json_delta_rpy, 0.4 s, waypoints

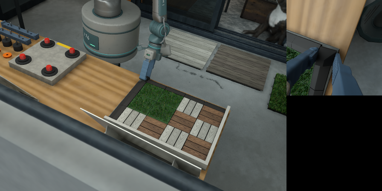R 126 432 30, 33 10 -94, -90 -28 -34, 42. Base. Camera 963 1144 919, -55 -48 -68, -71 70 8

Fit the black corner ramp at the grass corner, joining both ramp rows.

{"arm": {"position": {"x": 0.4, "y": 1.0, "z": -4.0}, "rotation": {"roll": 0.4, "pitch": -0.2, "yaw": 0.0}, "grip": 0.63}, "base": {"forward": 0.0, "left": 0.1, "turn_left": 0.0}}
